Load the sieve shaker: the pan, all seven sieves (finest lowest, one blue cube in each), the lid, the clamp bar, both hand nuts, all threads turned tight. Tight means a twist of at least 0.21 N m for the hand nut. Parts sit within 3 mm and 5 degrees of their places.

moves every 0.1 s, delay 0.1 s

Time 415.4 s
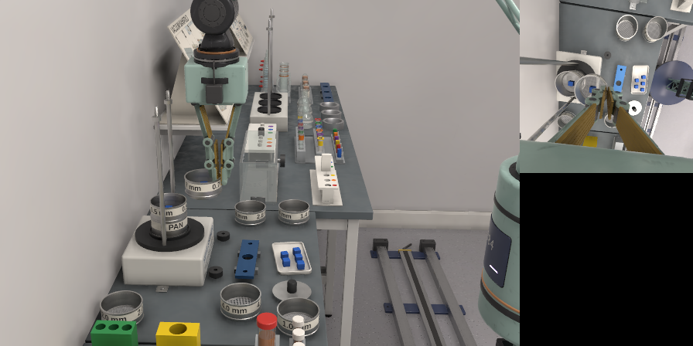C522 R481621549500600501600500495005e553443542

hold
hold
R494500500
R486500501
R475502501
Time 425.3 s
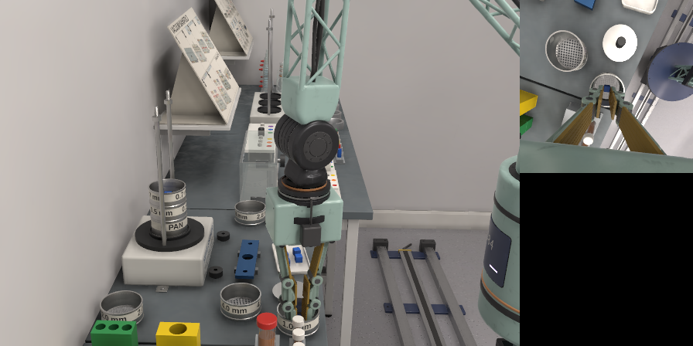C522 R521665487500600500598500519015e538464493

R500500500500500500510
R500500500500500500506
hold
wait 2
R500499500
R500498500
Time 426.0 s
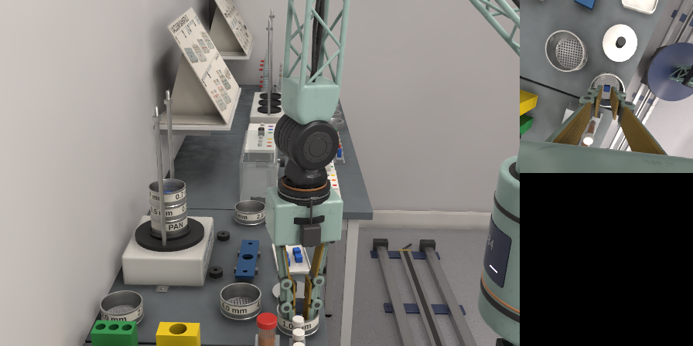C522 R521665487500600500598500519021e538464493

R500493500
R501487500
R503482501
R506481503
R514487507
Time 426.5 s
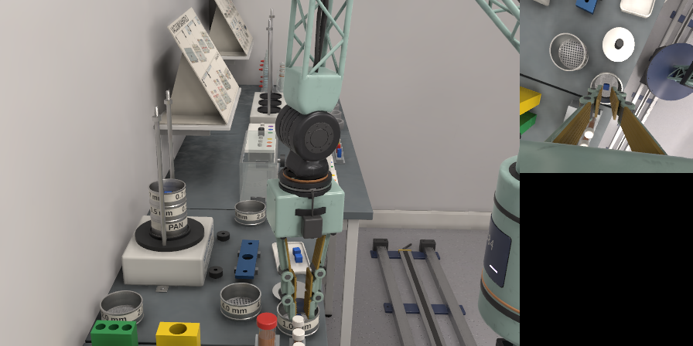C522 R521660487499600500598501519021e542459494

R521496510500500499500
R519507509
R511513505
R505516502
R502514501
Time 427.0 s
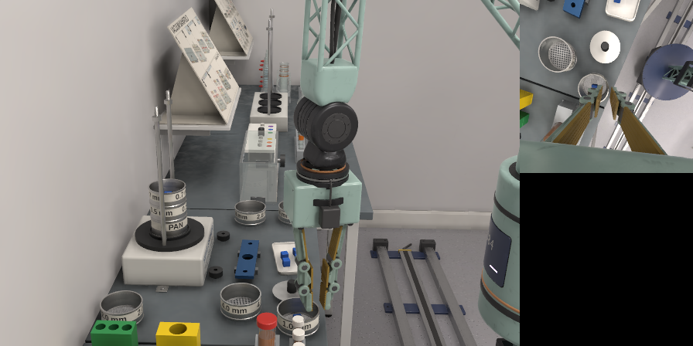C522 R529659491499600500598501519021e543458496

R500508500
R499503500
R500500500
hold
R500500500500500500479
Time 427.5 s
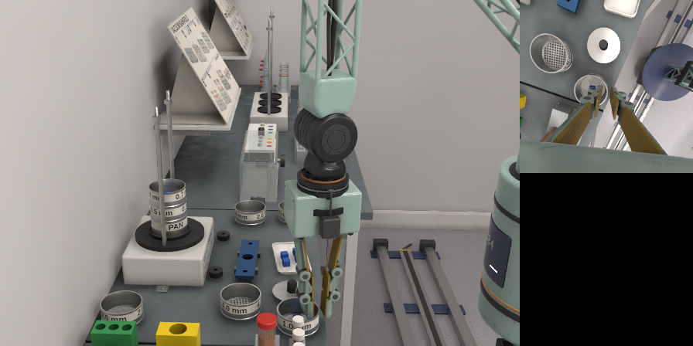C522 R529663491500600500598500519021e540461495

hold
R500500500
hold
hold
hold
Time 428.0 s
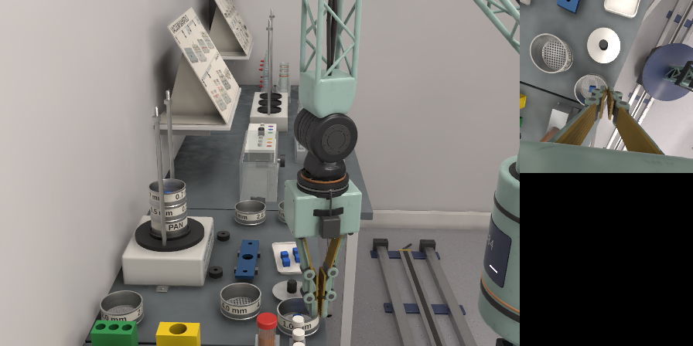C522 R529663491500600500598500519005e540461495

hold
R500499500
R500498500
R500493500
R499486501
R494475506500501500500
R489468513500502500500
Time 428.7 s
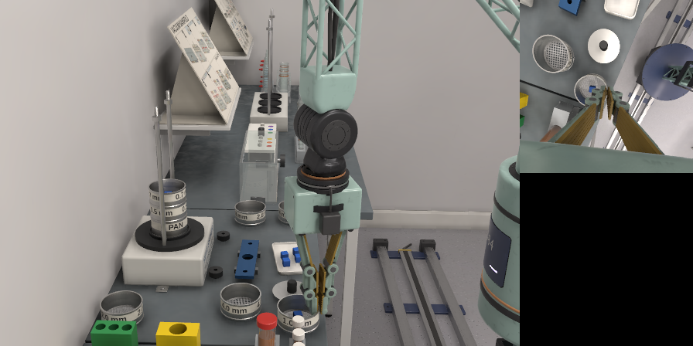C522 R529660491500600500598500519005e542458496

R480467524500503500500
R473470531500504500500
R470472536500504500500
R469471537501504500500
R470471537502504501500
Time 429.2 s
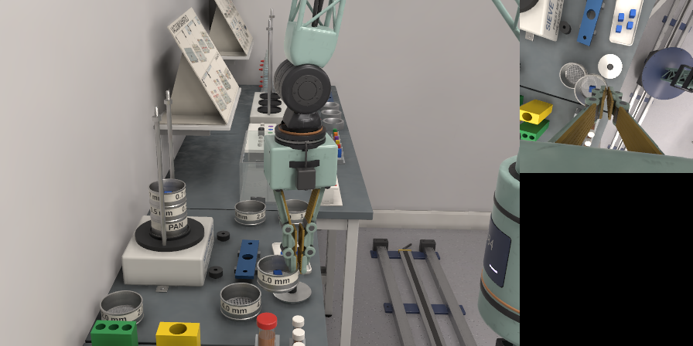C522 R518644504501600499599499514005e551446512

R469471536502505501500
R469471537502505501500
R469471537502504501500
R469472537502504501500
R469472536502505501500
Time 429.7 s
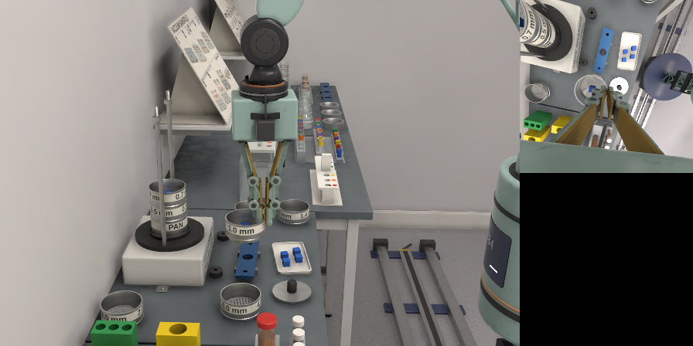C522 R503629523501600499600499506005e557440527

R469471536501505501500
R469472536501504501500
R470477534501504501500
R473484530502503501500
R479492522502502501500
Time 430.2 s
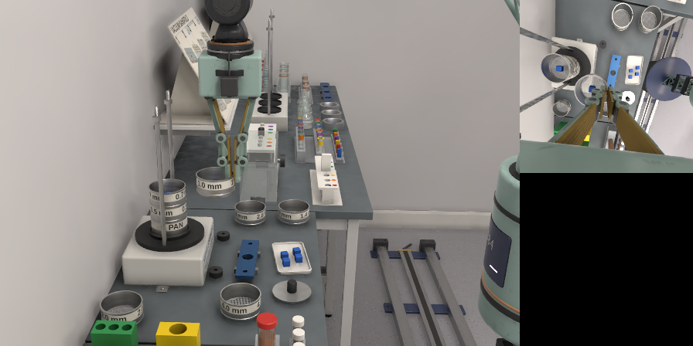C522 R487614541501600498600499498005e560438539

R486499514
R493502506
hold
hold
R500500500
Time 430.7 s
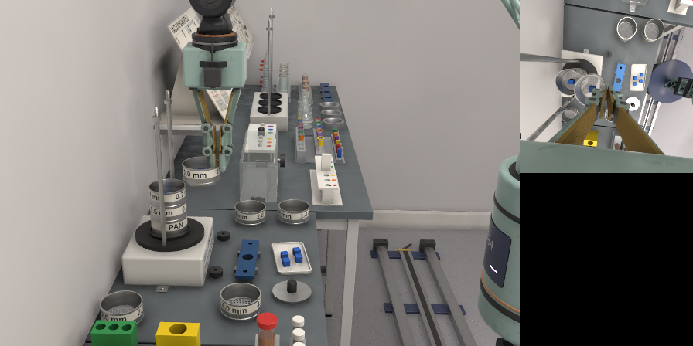C522 R480612548500600500600500496005e558439542

R499501500
R494500500
R487500500
R475501501
R466503501
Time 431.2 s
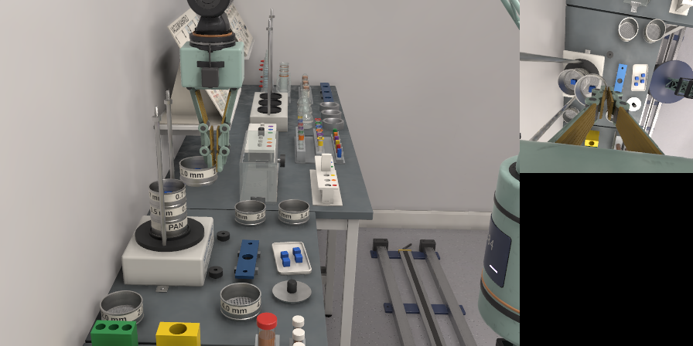C522 R478612548500600500600500496005e557440542

R464503501
R468503501
R479505501
R490510501
R497510500
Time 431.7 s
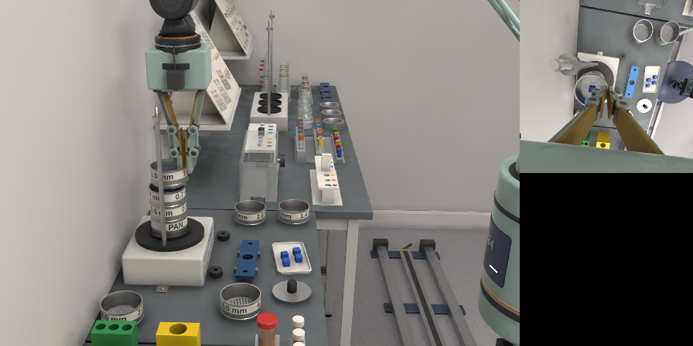C522 R462614549502600500600498496005e547449542

R500508500
R501504500
hold
hold
R500501500500500500515
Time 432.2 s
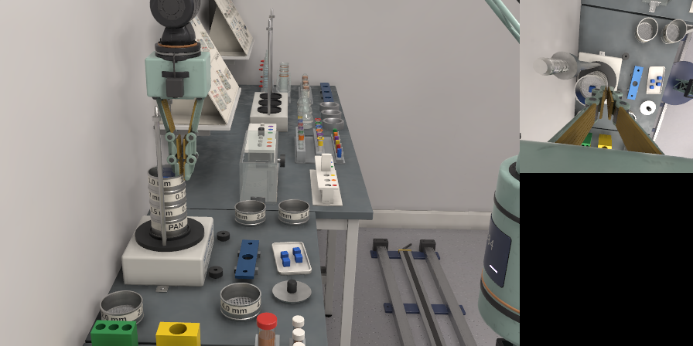C522 R462618549500600500600500496005e545450542

hold
hold
hold
hold
hold
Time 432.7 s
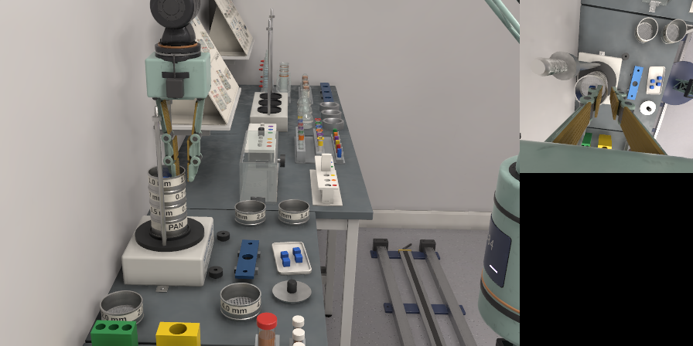C522 R462618549500600500600500496021e545450542

hold
R500499500
R500496500
R500490500
R502485500
R505482500
R515486499
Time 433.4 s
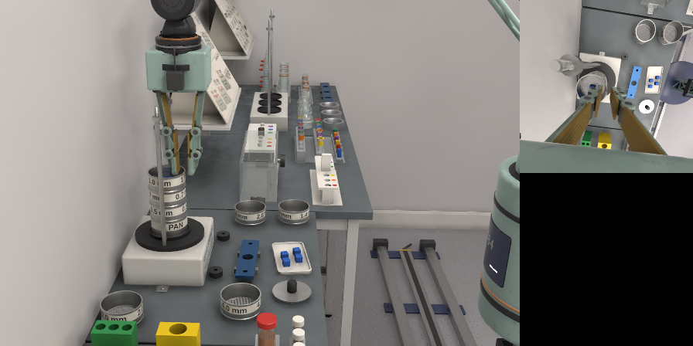C522 R462613549500600500600500496021e547448542

R528492499
R540501498
R545510497
R545521495
R541531495500499498500
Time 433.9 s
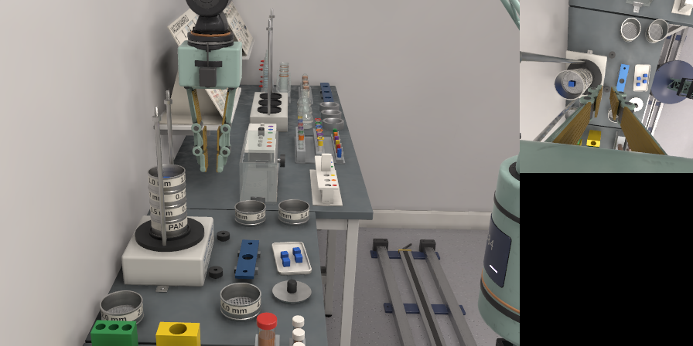C522 R480613548499600500600501496021e557440541

R537537495500498498500
R534540495500498498500
R533541495500498499500
R532542496500497499500
R532542496500497499500
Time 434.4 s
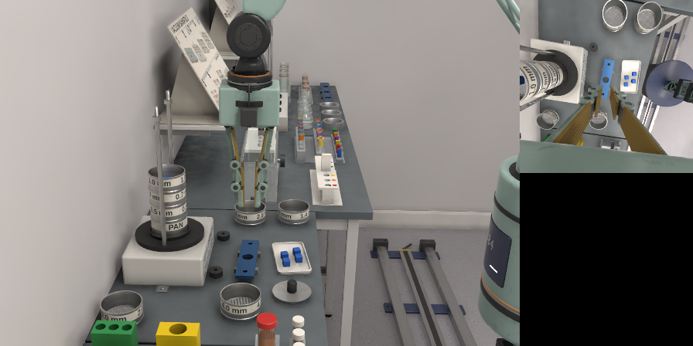C522 R498633545499600500600501499021e553443541

R532541496500497499500
R531540496
R529537496499498500500
R523529496499498500500
R515519498
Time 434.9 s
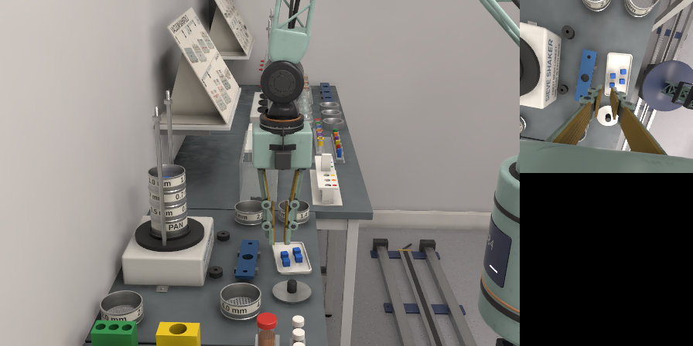C522 R514654543499600500600501504021e541453541

R508510499
hold
hold
hold
R500504500
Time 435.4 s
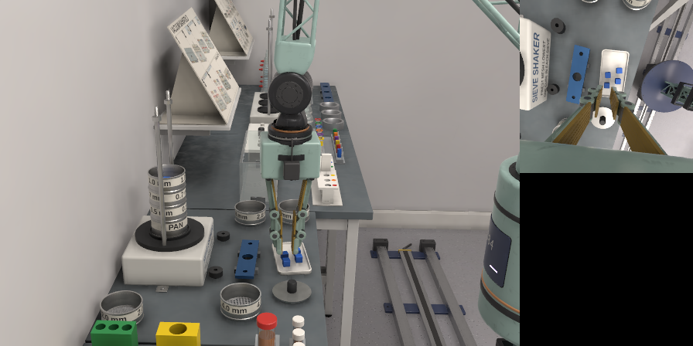C522 R517658543500600500600500504021e538457542

R500509500500499500500
R500515500
R500517500
R500515500
R500511500
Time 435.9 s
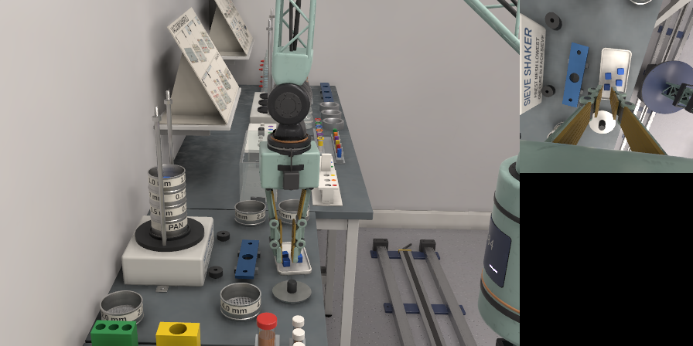C522 R517664543500600500600500505021e533462542

hold
R500502499
hold
R500500500
hold
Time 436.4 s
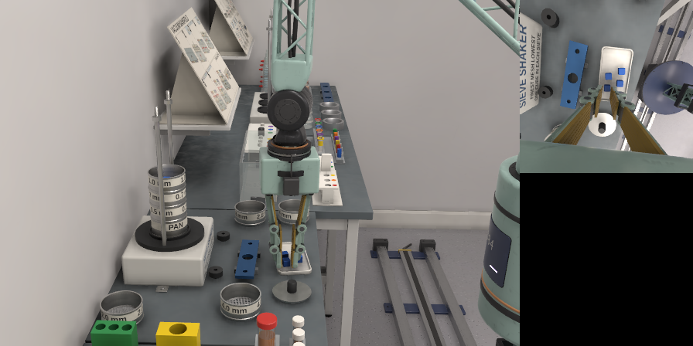C522 R517666542500600500600500505021e531464542

hold
R500500500500499500490
hold
hold
hold
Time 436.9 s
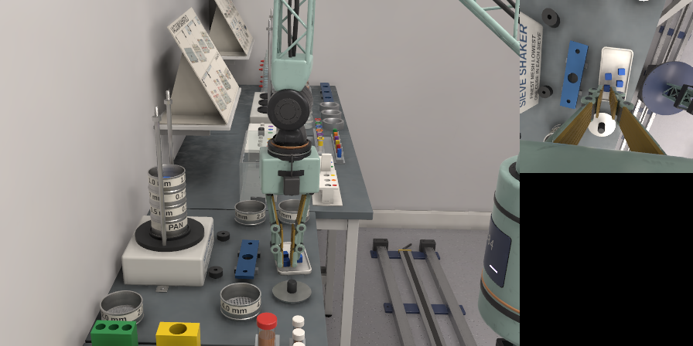C522 R517666543500600500600500506015e531464542

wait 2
R500498500500501500494
R500493500
R500487501
R501480506
R502476513
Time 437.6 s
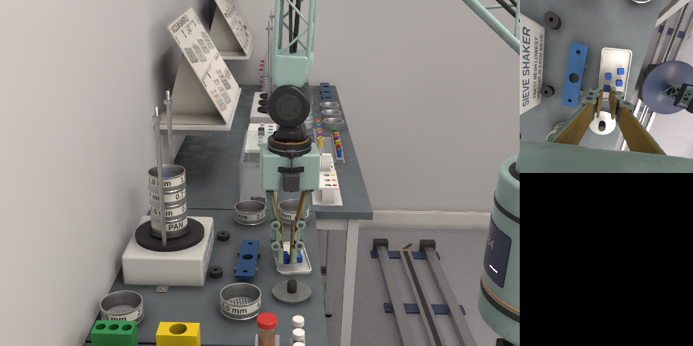C522 R517663543499600500600501505015e533462542

R503477527
R505482540500501499500
R506487550500502499500
R507490553501502499500
R506493554502502500500
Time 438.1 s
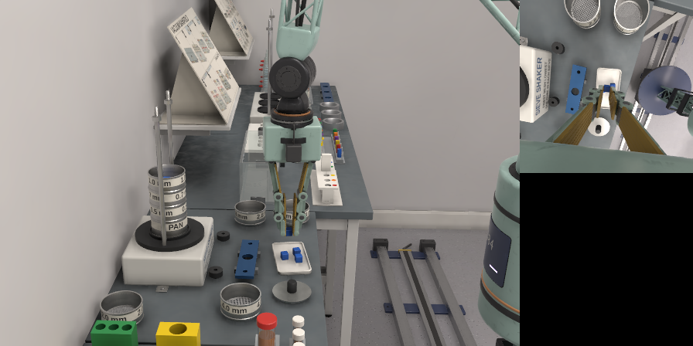C522 R519653558500600499600500504015e544453555

R506496554502502500500
R506499555502502500500
R506502555502503499500
R506505551
R506507545502502500500
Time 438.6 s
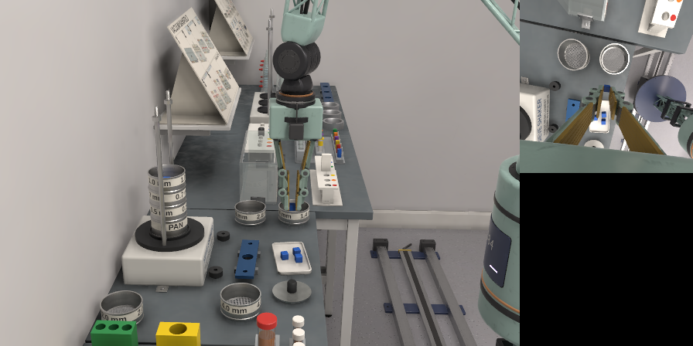C522 R522651586500600498600500500015e551452576

R504507533
R503505520502501500500
R501503509
hold
hold
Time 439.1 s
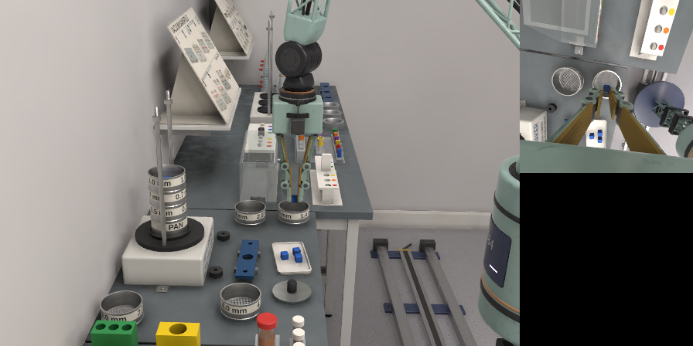C522 R524654601500600499600500498015e552455587

hold
R500501500500498500500
R500502501500495500500
R501503502500492500500
R501504502500490500500
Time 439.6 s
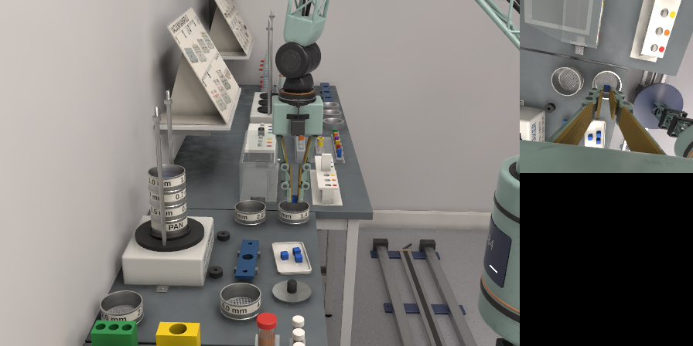C522 R524654601500600500600500501015e552456587

R501507501500491500500
R501510500500494500500
R500517500500497500500
R500522500
R500520500
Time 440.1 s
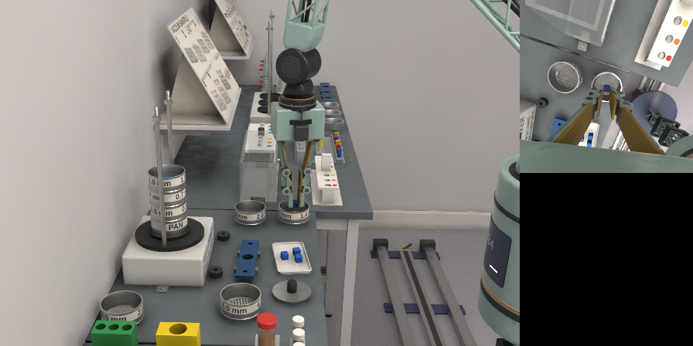C522 R525659602500600500599500514015e549459589

R501512500
R500505500
hold
hold
hold
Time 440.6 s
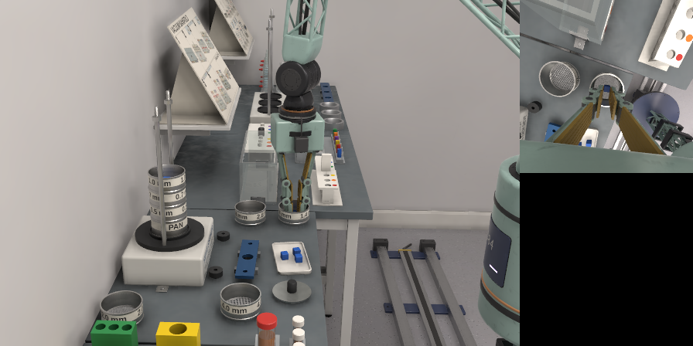C522 R525665602500600500599500514015e545464591

R500500500500500500510
R500500500500500500506
hold
hold
hold
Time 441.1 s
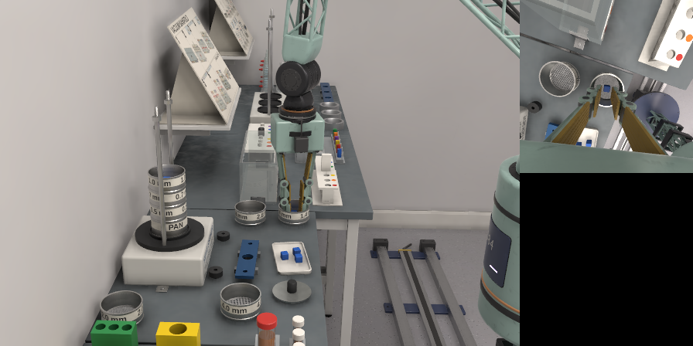C522 R525665602500600500599500514022e545464591

R500499500
R500496500
R500490500
R501484501
R504480501
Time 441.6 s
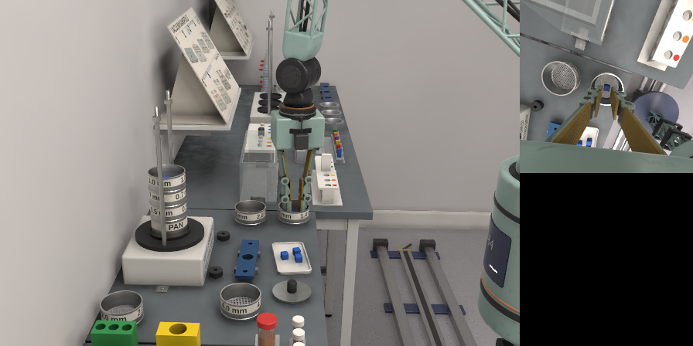C522 R525662602500600500599500514021e546463590

R511484504
R519491508
R521502509
R515510507
R508515503
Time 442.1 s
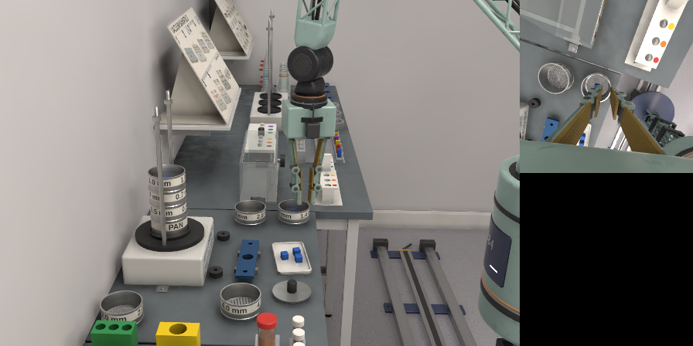C522 R532657605499600500599501514021e553457592

R503516501
R501512500
hold
hold
hold
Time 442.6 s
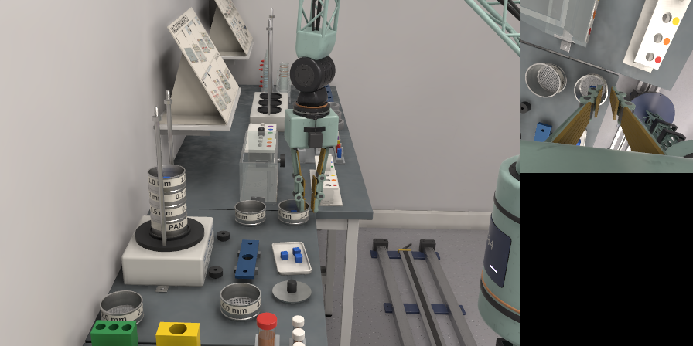C522 R533663605500600500599500514021e550462596

hold
R500500500500500500479
hold
hold
hold
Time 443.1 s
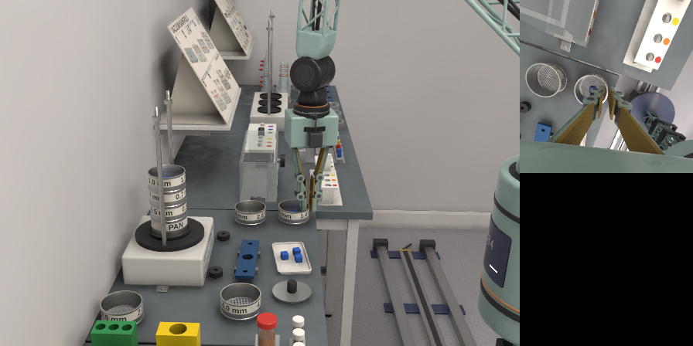C522 R533663605500600500599500514005e550462595

hold
hold
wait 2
R500496500
R500490500
R497482497
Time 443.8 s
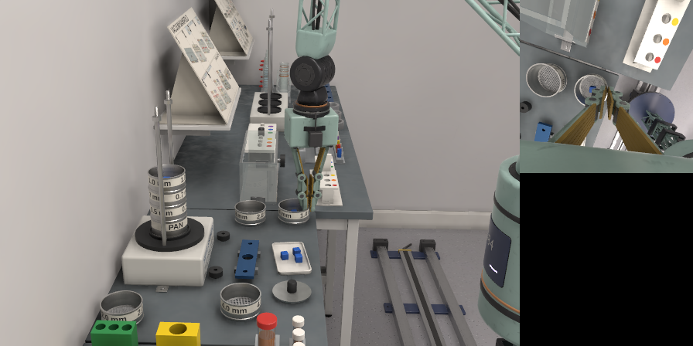C522 R533662605500600500599500514005e550462595

R492473491500501500500
R486468483
R478467475500502500500
R473469470500503500500
R471469467499504500500
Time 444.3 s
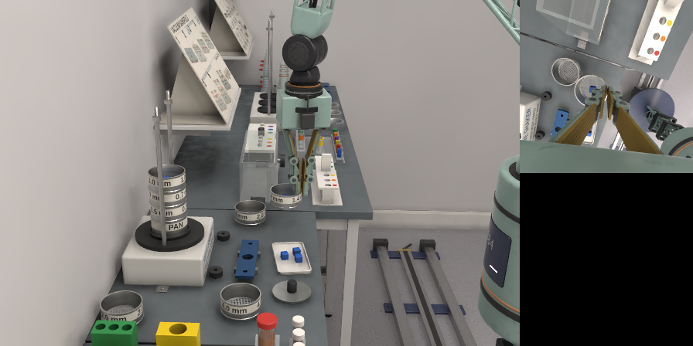C522 R526648597500600501599500512005e556451584

R471468467499503501500
R471468467498503501500
R471468468498503501500
R471469468498503500500
R471469468498503500500
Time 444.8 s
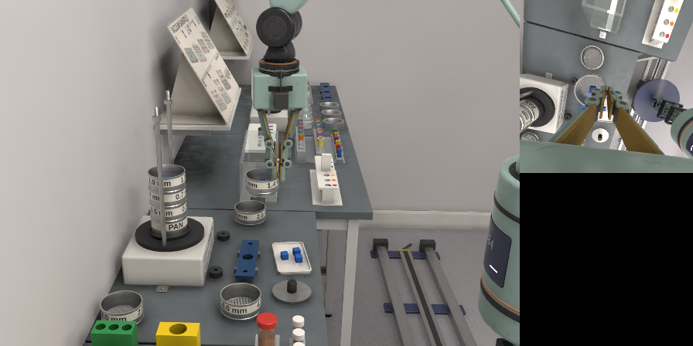C522 R511631581500600501600499506005e561441565

R471469468498503501500
R471468467499503501500
R471469467499503501500
R471469468499503501500
R471469468498503501500
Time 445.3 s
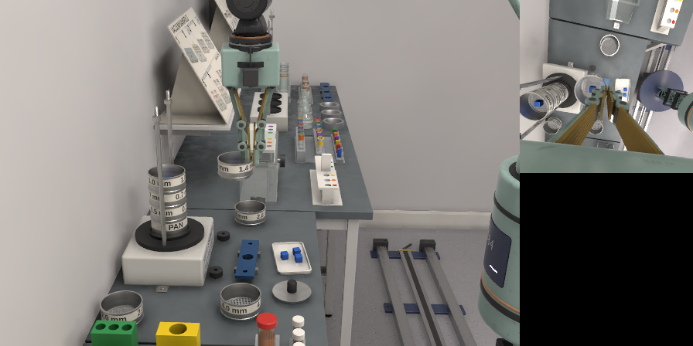C522 R496614564501600502600499500005e565436551

R471473469498503501500
R471481471498503501500
R475490477
R482497485
R489501492499500501500
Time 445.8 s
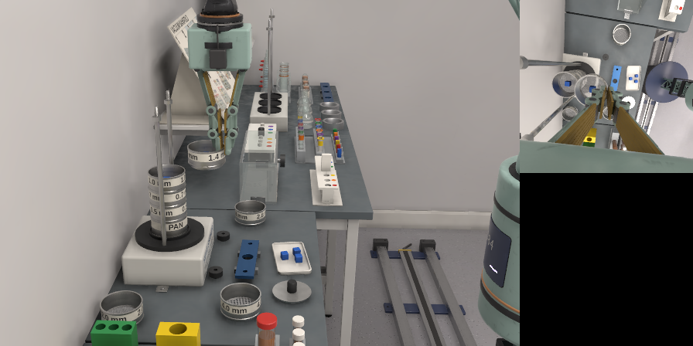C522 R482604549501600501600499496005e565435542

hold
hold
hold
hold
R494500500
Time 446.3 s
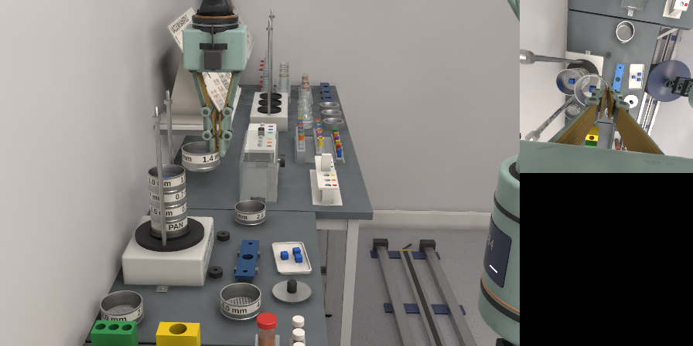C522 R480604548500600500600500496005e563436541

R486501501
R475502501
R467502501
R465502501
R468503501
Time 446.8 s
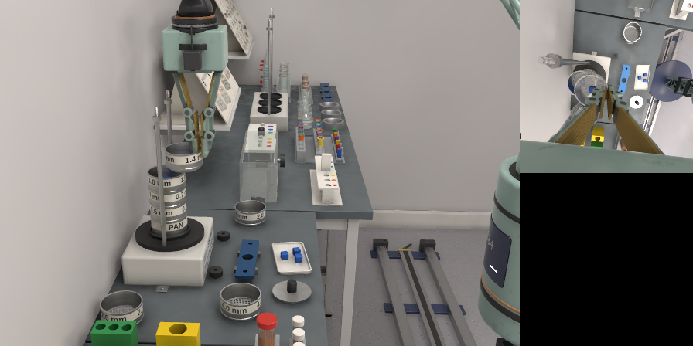C522 R469605549501600500600499496005e557440542

R479506501
R490509501
R497510500
R499508500
R500504500
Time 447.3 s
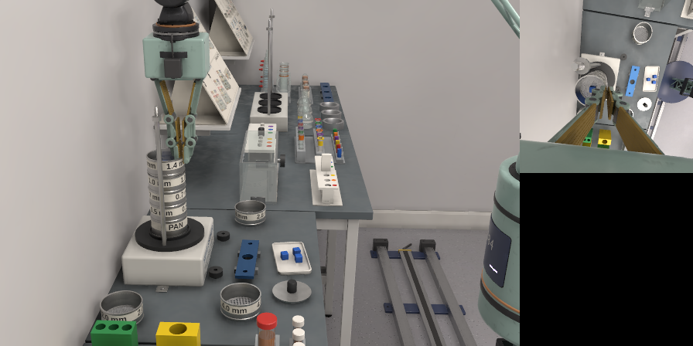C522 R462608549500600500600500496005e550446542

hold
R501501500
hold
R500501500500500500515
hold
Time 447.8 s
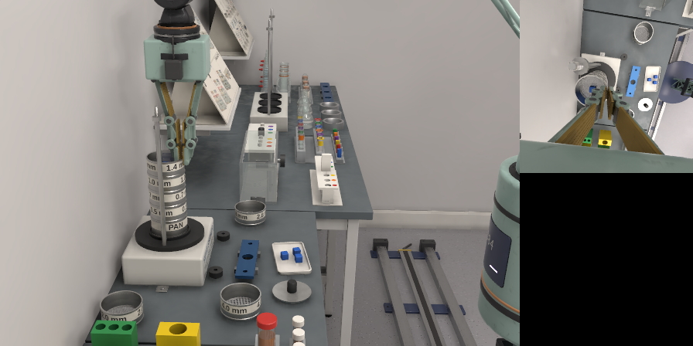C522 R462609549500600500600500496005e550446542

hold
hold
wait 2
R500498500
R500493500
R501488500
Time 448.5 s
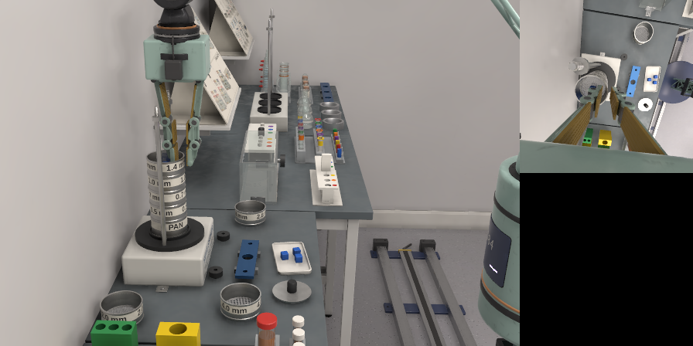C522 R462609549500600500600500496021e550446542

R505484500
R510483499
R522488499
R533495498
R542506498
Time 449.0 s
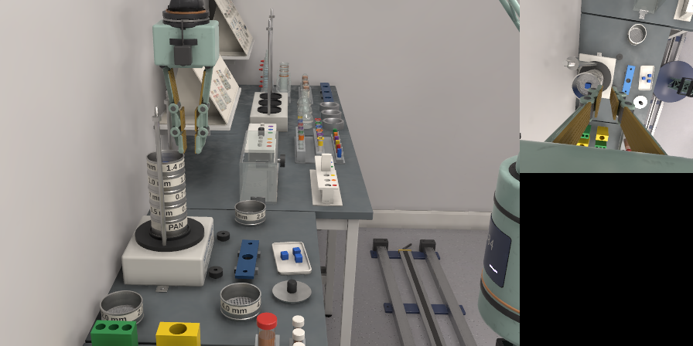C522 R468602549499600500600501496021e556441541

R545516498500499499500
R544527499500498499500
R540534500500497499500
R536538500500496498500
R533541500500495498500
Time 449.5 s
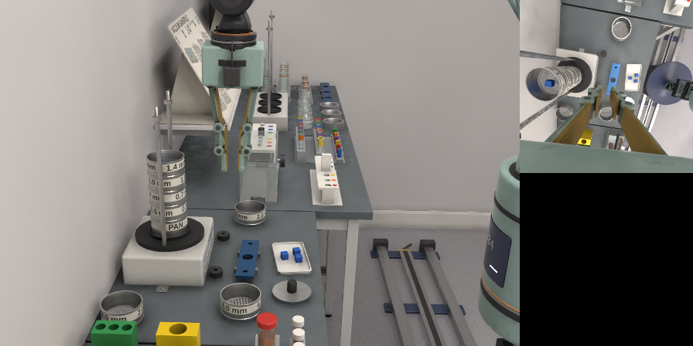C522 R490614548498600500600502499021e564436541

R533541499500495498500
R533541499500496499500
R533542500500496499500
R533542500500495500500
R533542500500495500500
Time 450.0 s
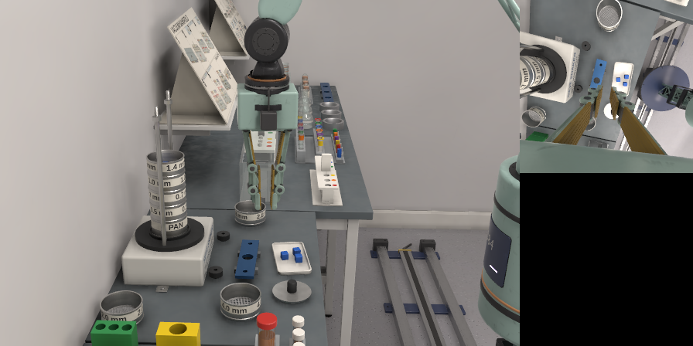C522 R507636548500600500600500507021e555442543

R532540499500496499500
R530537500500496499500
R526533500500496499500
R519523500
R512514499500498500500
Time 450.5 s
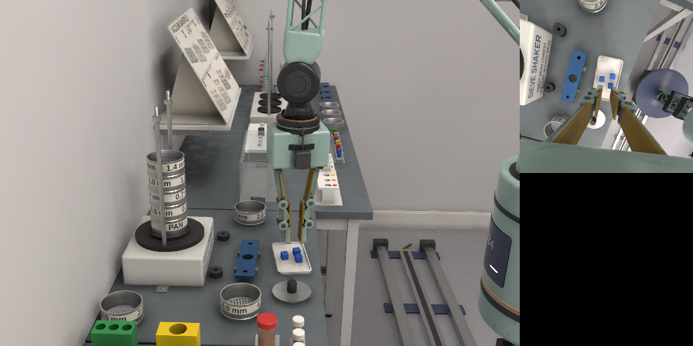C522 R523655548500600500599500515021e542453546

R506506500
R502502500
hold
hold
R500504500
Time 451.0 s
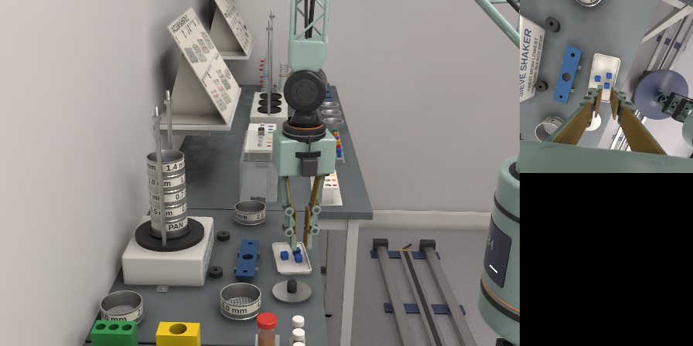C522 R525658547499600500599501516021e539456546

R500509500
R500514500
R500517500
R500515500
R500511500
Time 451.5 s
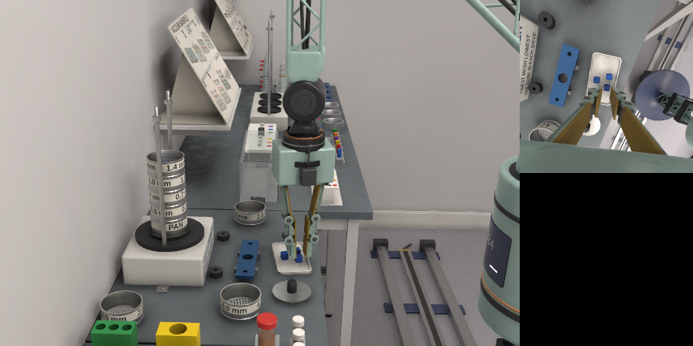C522 R524664548500600500599500516021e534461546

R501506500500500500500
R500502500
hold
hold
R500501500500500500490
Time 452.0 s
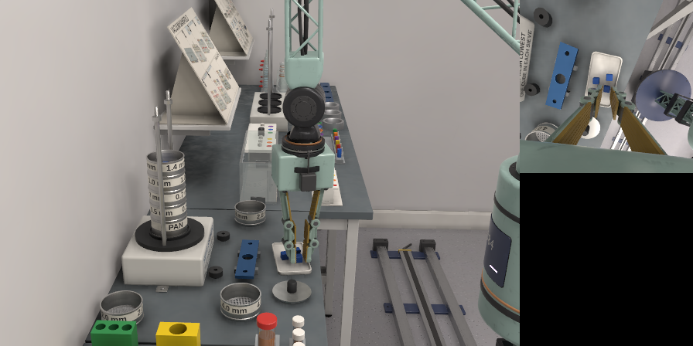C522 R524666548500600500599500516021e532464547

hold
R500500500
hold
hold
R500499500500500500494
R500498500
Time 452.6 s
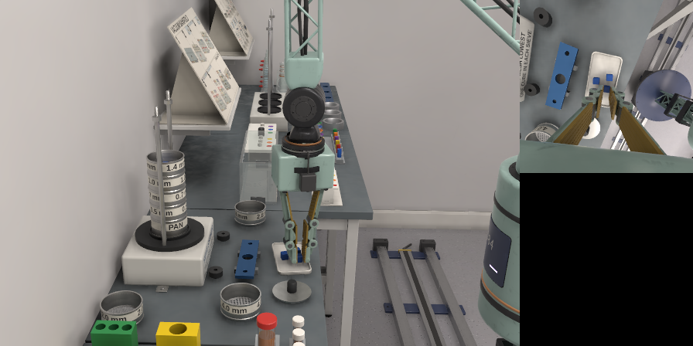C522 R524666548500600500599500516015e532464547

R500493500
R499488499
R496481496
R490478492
R479481484500501499500
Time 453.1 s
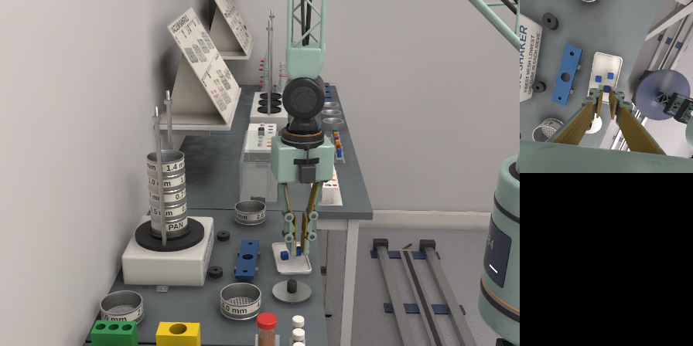C522 R523660546500600500599500516015e536459546

R468487477
R460491471500502500500
R458491469
R457492468499502502500
R456494469499502502500
